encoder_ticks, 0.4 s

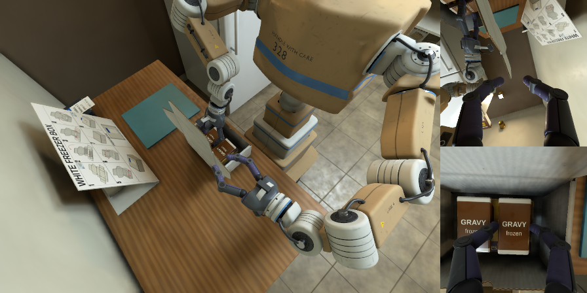R joints 107 1 -115 97 -65 -8 -85, 442 -82 873, 34 0 -94, 0 -100 0, 54, tips 0 -35 146, 0 36 147. L joints 76 32 -47 55 -70 44 -70, 530 122 1104, 8 -99 -12, 97 5 26, 34, tips 0 25 146, 0 -25 146. Torso joints 468. Base. Camera 634 282 1574, -25 -39 -89, -75 66 -8
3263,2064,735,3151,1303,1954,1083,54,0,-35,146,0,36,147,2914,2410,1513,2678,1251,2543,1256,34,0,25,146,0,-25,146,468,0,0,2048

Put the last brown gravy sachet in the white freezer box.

3259,2064,733,3150,1306,1950,1081,64,0,-41,146,0,43,147,2914,2410,1512,2677,1251,2544,1256,34,0,25,146,0,-25,146,468,0,0,2048
